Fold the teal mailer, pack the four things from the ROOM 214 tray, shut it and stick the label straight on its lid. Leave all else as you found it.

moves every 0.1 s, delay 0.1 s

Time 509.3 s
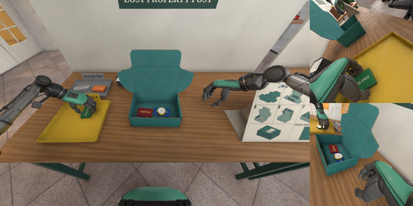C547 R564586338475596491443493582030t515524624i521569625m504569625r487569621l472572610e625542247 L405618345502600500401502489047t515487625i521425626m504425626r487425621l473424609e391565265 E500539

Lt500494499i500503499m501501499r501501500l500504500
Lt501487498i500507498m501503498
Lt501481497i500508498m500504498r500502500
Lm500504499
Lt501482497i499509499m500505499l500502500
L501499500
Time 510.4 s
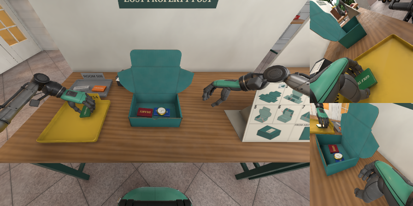C547 R564586338475596491443493582030t515524624i521569625m504569625r487569621l472572610e625541246 L405614345503600500401502489045t516485624i521425625m504426625r488426621l473430610e390564264 E500539

hold
Lt499482497r500502500
L501497500500499500500
L507482500500496500500
L513468501500492500500
L521467501500487500500e488493487
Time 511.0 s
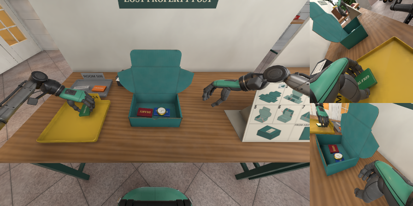C547 R564586338475596491443493582030t515524624i521569625m504569625r487569621l472572610e625541246 L406611345503600500401503487045t516485624i521425625m504425625r488426622l473430610e389563263 E500539

L528475500500483500500e488495485
L532482500500482499500e491498485
L532484502500481499500
L532487502500481499500
L532489501500481500500
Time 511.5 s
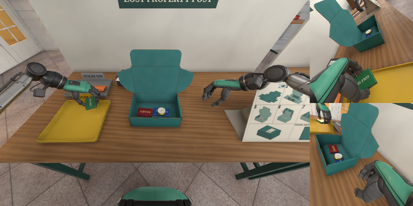C547 R564586338475596491443493582030t515524624i521569625m504569625r487569621l472572610e625541246 L420598346502600501409502459045t515485624i521425625m504425625r488426622l473430610e384561257 E500539

L532491501500481500500
L532492501500481499500
L532494501501481499500
L532494501501482499500
L532495501500482500500
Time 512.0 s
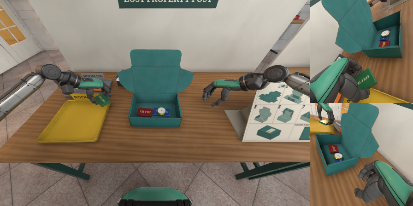C547 R564586338475596491443493582030t515524624i521569625m504569625r487569621l472572610e625541247 L437594346502600502428502431045t515485624i521425625m504425625r488426622l473430610e384561255 E500539

L533495501500481500500
L536496501500481500500
L539496500500481499500
L545497500500481499500
L550498500500482500500
